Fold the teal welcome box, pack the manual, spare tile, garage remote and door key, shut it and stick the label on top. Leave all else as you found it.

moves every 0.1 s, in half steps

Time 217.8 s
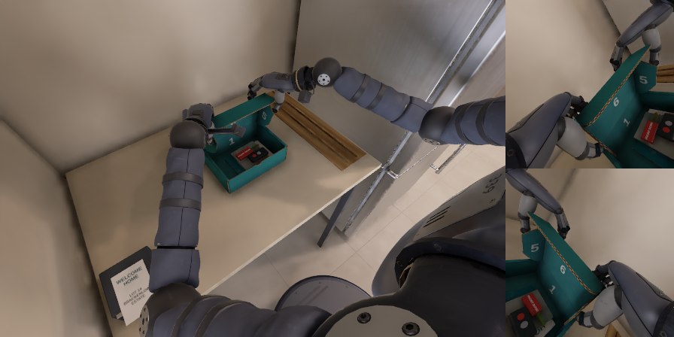C553 R503624408463592513416461538060t513509624i521584626m504583625r488584621l472586609e613608363 L465624381499592539509539408060t513491625i521417625m504417625r487416621l472414609e466608262

L502500501
Rt504502500
Rt504502500 Lt504498500
Lt504498500
Rt504503500 Lt505498500
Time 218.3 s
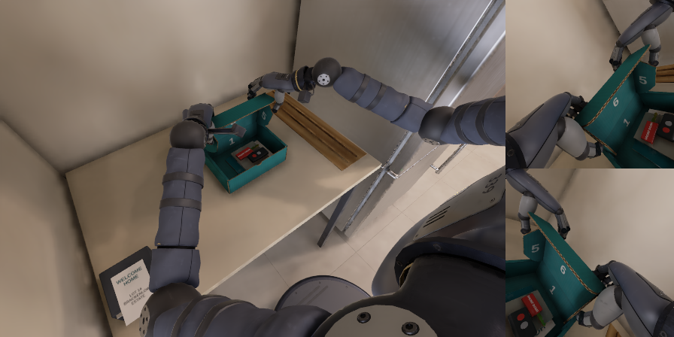C553 R503624408463592513416461538059t514509624i521584626m504583625r488584621l472586609e613608363 L465624381500592539509539408058t514490624i521417625m504417625r487416621l472414609e466608262

hold
hold
Rt504502500
R501500496 L503500497
R509508484 L511508485
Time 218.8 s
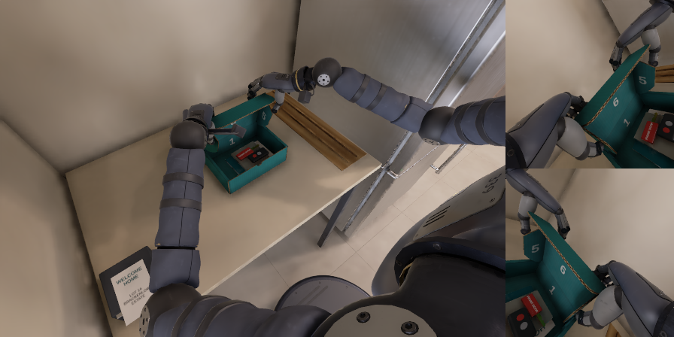C553 R503624408463592513416461538058t515510624i521584626m504583625r488584621l472586609e613608363 L466624381500592539509539408058t515489624i521417625m504417625r487416621l472414609e466608262

R520518471499500502500 L520518471500498500500
R524530466 L524530464502498501500
R525538468501500503500 L524538466504498499500
R522546471503500505500t503501501 L522546471506500500500t502499500
R520550477504500508500t502501501 L516550476508500501500
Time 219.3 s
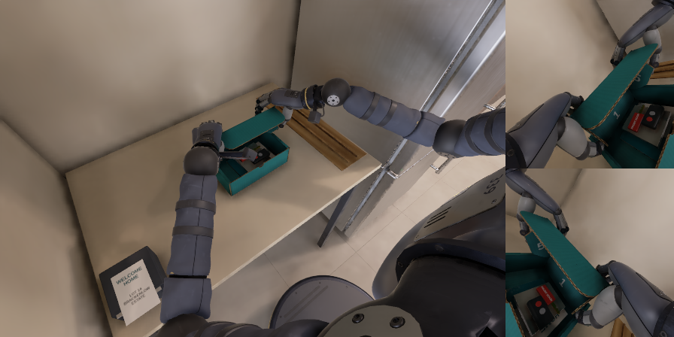C553 R508632400461591514417459537057t516511624i521584626m504583625r488584621l472586609e621613357 L471632373499591542509542410057t516489624i521417625m504417625r487416621l472414609e470614252

R516554482503500509500 L513554479508500501500t501500500
R513552487503500509500i501499499 L509552484508500501500
R507534492t501501500 L505534491
R503514499t500503500i500499500m500499500r500495500l500496500 L501514496502500501500
Rt500508499i499497501m500498500
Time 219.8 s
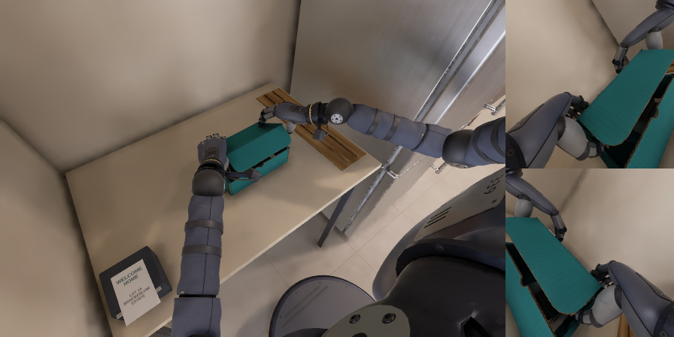C553 R511642397455588516420452536058t516511625i521586625m504583625r488583621l472585609e626616351 L473641369499588547509547412059t516490624i521415625m504417625r487416621l472414609e475617246

Rt500511499i499494501m500497500l500497500 Lt501499500i500503500
R502496501t501508499i500494500 L497500501498502499500t501504500i499499500m500495500r500496500l500496500
R523476499497508495500t501504500m500497500r500497500l500497500 L494498500493512502500t501514500i499489500m500487500r500487500l500491498
R546454496496518492500t502502500l500496500 L489496496486524504500t502519500i499480499m500480500r500481500l500487495
R552440483496526492500t500502500m500497500r500496500l500496500 L487494494484530503500t502520497i500481498m500483500r500486500l500488495e415428514
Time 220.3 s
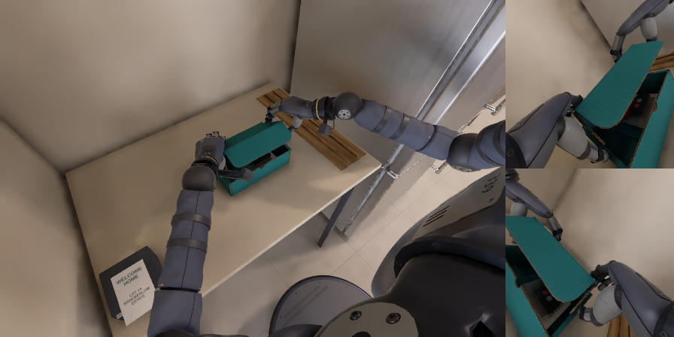C553 R517635396460590518421456543047t516518624i521582625m504579625r488577621l473579609e628617349 L472642369502591542497542409093t517507625i520398625m504400625r487400622l472403606e467612247

R542438474495532490500t500501500i500497500r500497500l500497500 L485494495484530503500t499512497i500491499r500492500l500491496
R521446469494534487500t499492500i500502500m500505500r500507500l500507500 L482494496486530504500t498503499i501498500r500495500
R497460470492532485500 L484494499486530504500i501501501l500498499
R489480482493520489500l500507500 L489496501491518501500t499498501
R492492493 L498498499496506499500i500502501
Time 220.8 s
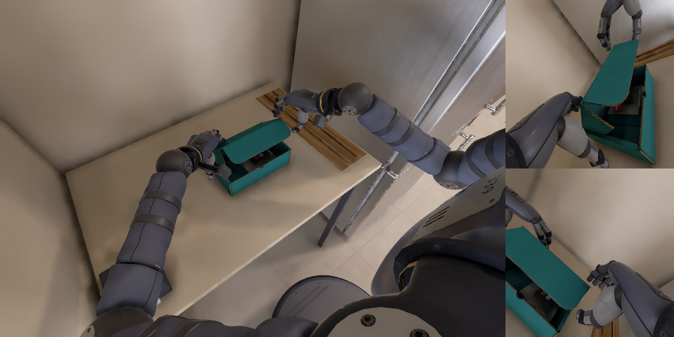C553 R521625390473594521431466564057t515511624i521583625m504583625r488583621l473586609e620623340 L468641368508595531476532408096t515513623i521393624m504394625r487393622l472396602e454597252

L503500499i500502501
hold
hold
hold
R506500500497512495500 L496506501497508501500i501502501
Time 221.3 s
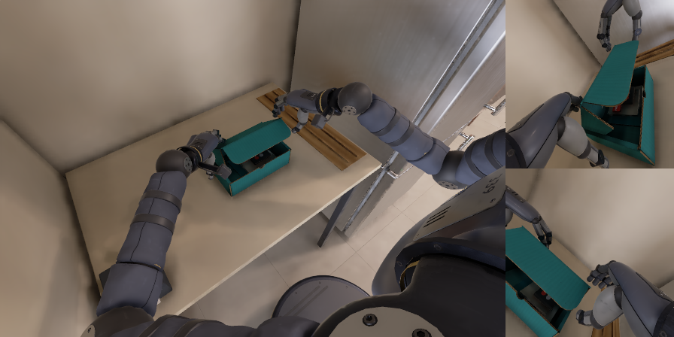C553 R521625390474594521431467564058t515511624i521583625m504583625r488583621l473586609e619623340 L469640368508595530475531408096t515512623i521393624m504394625r487393622l472396602e453597252

R515500499494526492500 L494512500493516502500
R517500499495532490500 L492516499491520501500i501503501
R515500499495528490500 L494518500491520501500
R508500501497518495500 L495514503495512503500i500505502
hold
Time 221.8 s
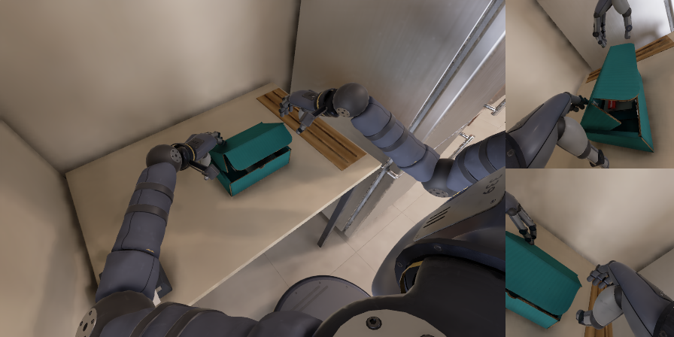C553 R525625390485596521445474579058t515510624i521583625m504583625r488583621l473586609e612625336 L467643368511596525463527411096t515512623i521392623m504394625r487393622l472396602e453596257

Li500506502
Li500506502
R492498498499500497500 Li500506502
R455490483492500493500e454488525 Li500506502
R417482464486500491500e421472554 Li501507502
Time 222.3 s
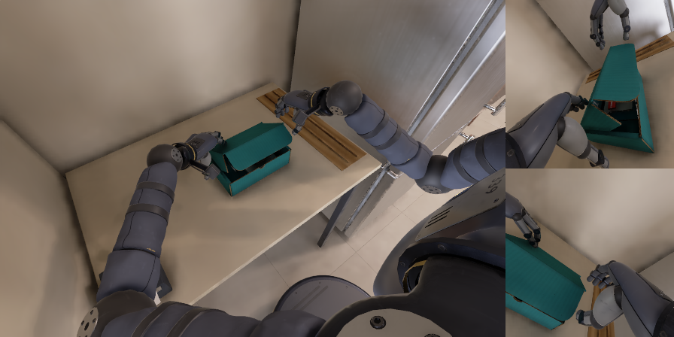C553 R522625388487597519445477580058t515510624i521583625m504583625r488583621l473586609e608624338 L467642368510596525462527412096t515512623i520393624m504394625r487393622l472396602e453596257

R402488451488500492500e419462562 L499508497
R405500444492500493500e430460553 Li501507502
R412508440e438462543
R425514440e446472522 L497506501
R454530449503500503500e475496494 L478508529
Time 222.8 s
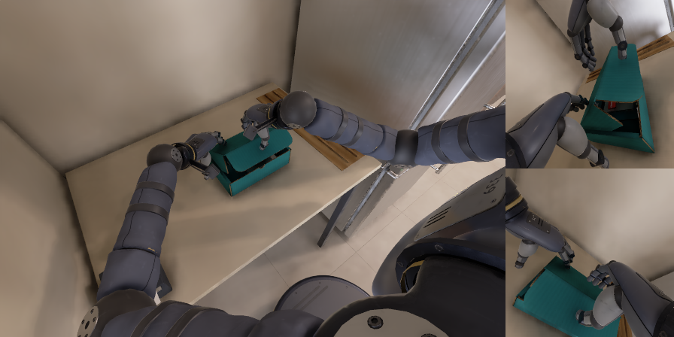C553 R496626372491599513444484581058t515510624i521583625m504584625r488583621l473586609e589615351 L467643369511596525462527411096t515512623i522395624m504394625r487393622l472396602e453596257

R480540460506500506500 L458514558497502501500
R495532477504500506500 L455526574
R499514496503500503500 L461536569i500497499
R495516509507498504500 L474544553i500495499
R488528517514500509500t501500500 L489546532i500495499
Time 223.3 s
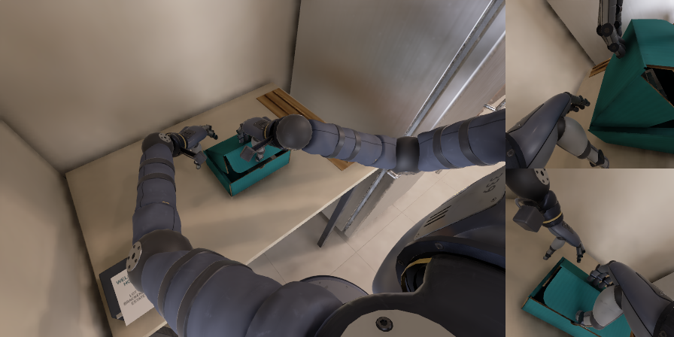C553 R494632369487597520445476580060t515509624i521584625m504584625r488584621l473586609e590617347 L457652385511597524461526412096t515512623i522395625m504394625r487393622l472396602e462595278

R488534517522500516500t501501500 L508544513
R493536515525500519500m500499500 L519538500
R498538508527500519500t501503500 L514524496
R500538500525500519500
R501526498515500511500t501503501 L500502500
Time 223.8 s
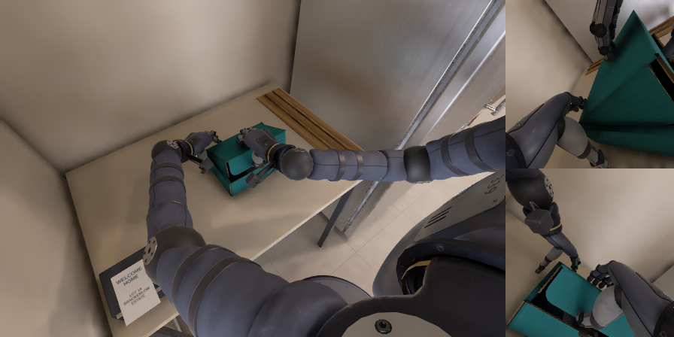C553 R492641372472587540451451572059t515509624i521584625m504583625r488584621l473586609e597621343 L460658385510596524461526412096t515512623i521394624m504394625r487393622l472396602e466598282

R501512503
R501504504502500501500t501503500
hold
Rt501503500 Li499500500
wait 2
Rt501503500m500501500 L499502502
hold
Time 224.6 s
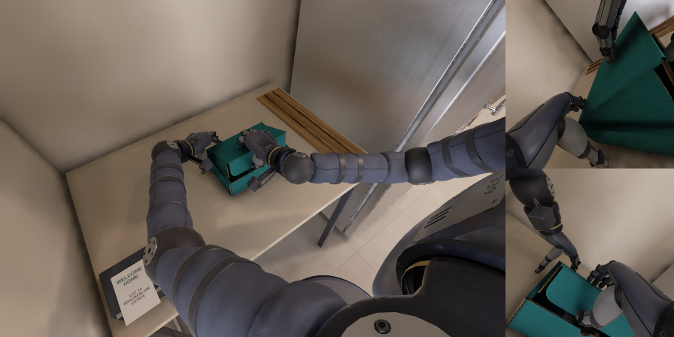C553 R492641372472587541451450571058t515510624i521584625m504583625r488584621l473586609e598621342 L460659385510597524461526412096t515512623i520394624m504394625r487393622l472396602e466598282

Li501501500
hold
Rm500499500 Li501500500
Ri500499500
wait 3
Rt500502500
hold
Ri500499500
Rt499502500
hold
hold
Rm500499500
hold
Ri500499500 Li501502500
hold
Li500502500
Li500504502
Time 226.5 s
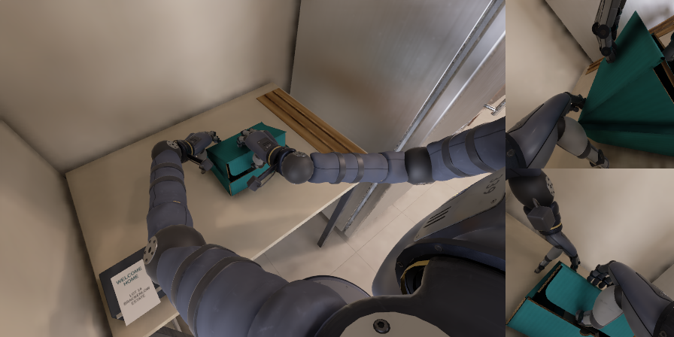C553 R492641372472587541451450572058t515510624i521583625m504583625r488584621l473586609e598621343 L460659385510597524461526412096t515512623i522396624m504394625r487393622l472396602e467598282

Li500506502
Rt499502500 Li500505501
R499506497497500497500
R500512494492498493500t498502500 Li500503501
R502516494483498488500i500498500e491494510
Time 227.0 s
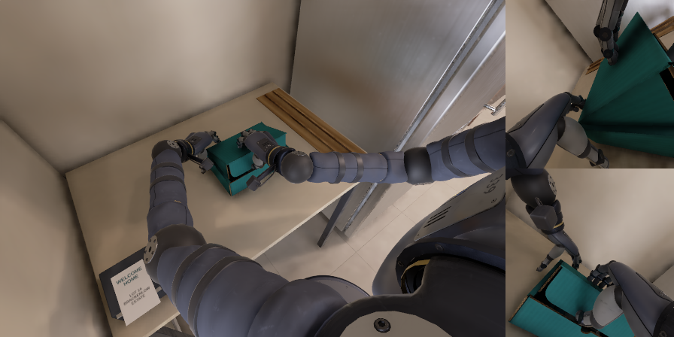C553 R492642371474588539450453573060t515509624i521584625m504584625r488584621l473586609e598621342 L460658386510597524461526411096t515512623i521400625m504394625r487393622l472396602e467598282

R502518494474500483500t499504500i500498500e484492511 Li500504501
R501520496469500479500e476490509
R501524496468500477500t501501500i500498500m500498500 Li500504501
R500526500468500477500t501499500i500499500
R497526501470500477500t501498500i500501500 Li500503501
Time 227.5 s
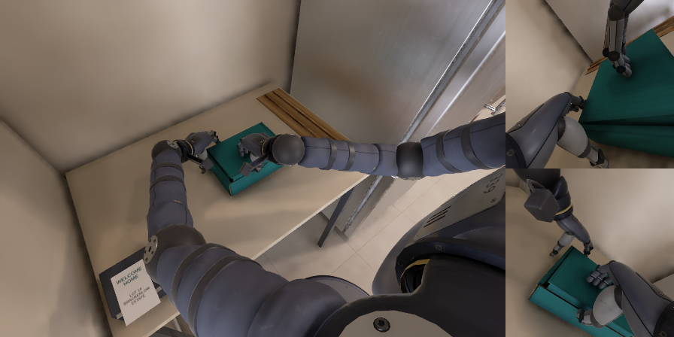C553 R493647370489598517444480581056t514512624i521582625m504584625r488584621l473586609e592619345 L460659386510597524462526411096t515512623i520401626m504394625r487393622l472396602e467598282

R497516503480500485500 Li500504501
Rm500498500 Li501504501
Rm501498501 Li501503501
R501508498i500502500
R501506498498498499500t500502500i500498500m501496500r500498500l500498500 L498500499t500498501i501504501m500503500r500503500l500502501
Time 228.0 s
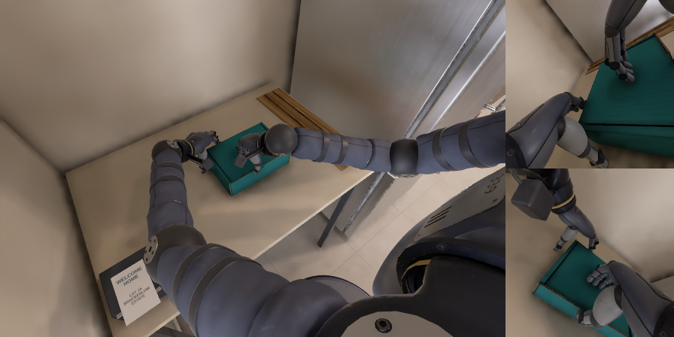C553 R493649370497600505443494582057t515511624i521583625m504583625r488583621l473586609e589617345 L460658386510597524462526411096t515512623i520402626m504394625r487393622l472396602e467597282

R501484498498486499500t500511500i500489500m500489500r500489500l500490500 L492476498497496501500t500490501i501499500m500511500r500511500l500508504
R501458503497472497500t500512500i500488500m500488500r500488500l500489500 L482446496496490501500t500488501i500497499m500512500r500511500l500508504
R506452525499462497500t500511500i500488500m500488500r500488500l500490500 L478426489495486503500t500487501i500496499m500512500r500511500e451470463
R517470550499460497500t500510500i500495500m500490500r500495500l500490500 L482426477493482502500i500496499m500512500r500511500l500506503
R523482564498462499500t500503500i500495500m500495500r500495500l500496500 L483430467491478501500m500512500r500511500l500513503
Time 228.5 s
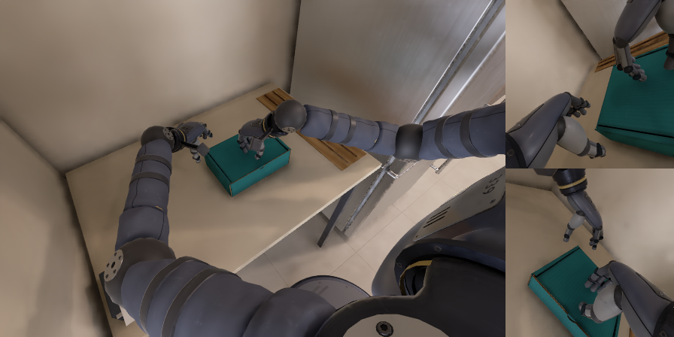C553 R495641376498600503422497563026t515526625i521568625m504566625r488569622l473570610e593613354 L455643382506598520472521406075t515496626i521399626m504413625r487411622l472407608e457592274

R524486569498462499500t500504500i500496500m500497500r500496500l500495500 L484434465491478501500t500497498i500496499m500512500r500511500l500518502
R523486566499462497500t500505499 L489456475494484500500t500492499m500512500r500512500
R523486566499460497500t500501500l500498500 L497482491t500490500m500512500r500512500l500511500
R523488566498460499500t500506498i500497499m500498499 Lt500489500m500507500r500512500l500505500
R522488568498462499500t500500501i501500500m500499500 L499502502500500500500t500490500m500505500r500506500l500505500
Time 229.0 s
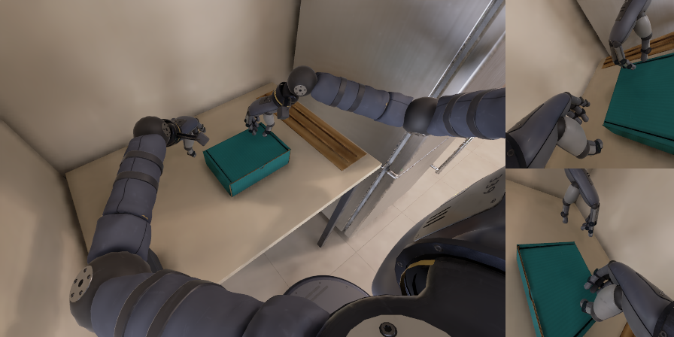C553 R501638392499600501406499534019t515530624i521564625m504564625r488565622l473567610e601603367 L453636378504598517481517403058t515486625i521397625m504429625r487428622l473427609e451588268

R523486566499462497500t500499500 L500500500t500490500m500503500r500504500l500504500
R521486564499462497500i500501501m500501501 Lt500497500i500501500m500501500r500495500l500494500
R514490542498474499500t500499500 Lt501492498i500507502m500504499r500490500l500490500
Lt500496500i500504500m500501500r500502500l500502500
R502500501 Li500506499l500504500
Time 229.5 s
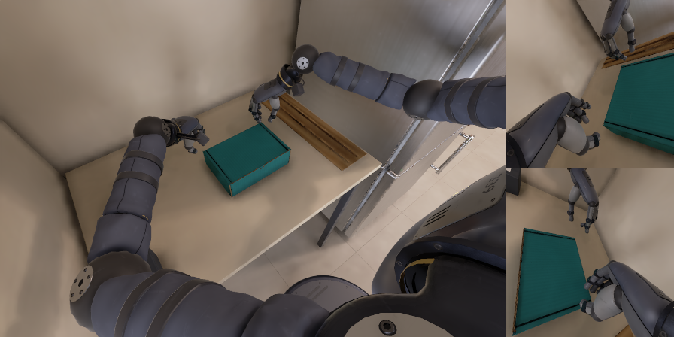C553 R506636405500600500400500509020t515529624i521564626m504564626r488565622l473567610e601596373 L453636378503598517481517403041t516474624i521404627m504434625r487425622l472423609e451588268

Lr500506500
Li500505498r500502500l500503500
Li500507499
Li500511500l500503500
Li500512500
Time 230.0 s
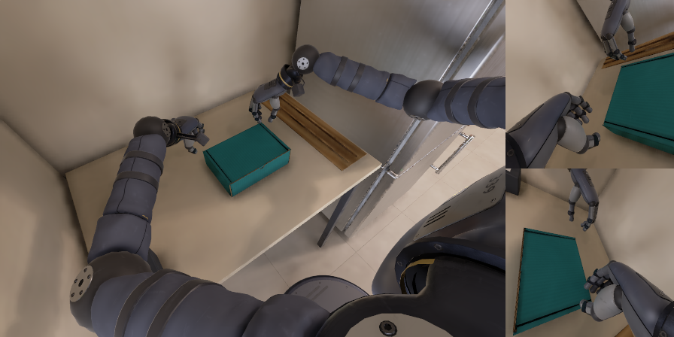C553 R506636405500600500400500509020t515529624i521564626m504564626r488565622l473567610e601596373 L453636378504598517481517403034t515474625i521417626m504433625r487432622l472430609e451588268

L500500500i500512500
Li500512500
Lt500493499i500502500m500501500
Lt500499500i500502500m500499500 B497500500
Lt500501500i500504500m500499500 B489500500
